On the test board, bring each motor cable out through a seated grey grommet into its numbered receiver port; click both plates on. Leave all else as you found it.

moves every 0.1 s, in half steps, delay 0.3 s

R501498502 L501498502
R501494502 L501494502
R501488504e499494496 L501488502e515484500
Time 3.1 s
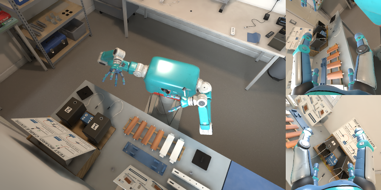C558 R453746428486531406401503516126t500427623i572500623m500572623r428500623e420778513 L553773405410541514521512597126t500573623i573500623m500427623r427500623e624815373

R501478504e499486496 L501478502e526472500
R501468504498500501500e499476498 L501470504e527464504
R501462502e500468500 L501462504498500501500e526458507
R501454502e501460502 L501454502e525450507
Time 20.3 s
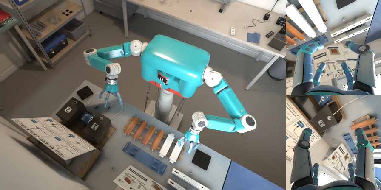C558 R452743391486587453596500471126t500427623i572500623m500572623r428500623e414723466 L569766324481588457598514486073t500547624i539500624m500461624r461500624e650736350

L536562472518474501500t500487500
L541572468525482497500t500493498i486500496m500514496r514500496
L544576465530492494500t500498500i498500500m500502500r502500500
L543578463534498493500t500498500
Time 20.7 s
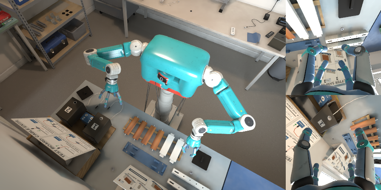C558 R452743391486587452596500471126t500427623i572500623m500572623r428500623e414723466 L575777319489590458598518512050t500534624i529500624m500471624r471500624e652741353

L542574464534500493500
L540572466532500494500i503500500r497500500
L534558473526500496500m500499500
L527542481518500497500
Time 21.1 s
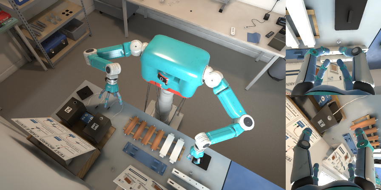C558 R452743391486587452596500471126t500427623i572500623m500572623r428500623e414723466 L584794312495598478597510523037t500527623i523500623m500477623r477500623e653745354

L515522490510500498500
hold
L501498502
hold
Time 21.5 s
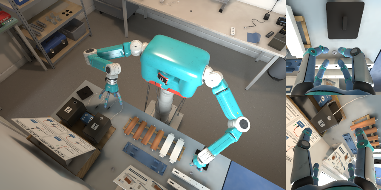C558 R452743391486587453596500470126t500427623i572500623m500572623r428500623e414723466 L591808306499600498597501524037t500525623i526500623m500475623r474500623e648749353

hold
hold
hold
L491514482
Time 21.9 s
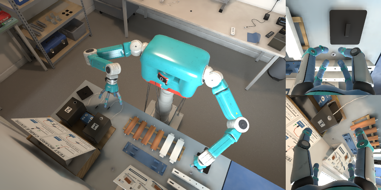C558 R452743391486587453596500470126t500427623i572500623m500572623r428500623e414723466 L592809305499600500597501524038t500525623i526500623m500475623r474500623e648749353

L481532464
L475546460
L479554465
L488554481
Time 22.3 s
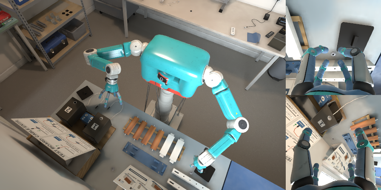C558 R452743391486587452596500470126t500427623i572500623m500572623r428500623e414723466 L591810304499600500597501524038t500525623i526500623m500475623r474500623e646750353

L498550494
L501536502
L501524502
L503514501
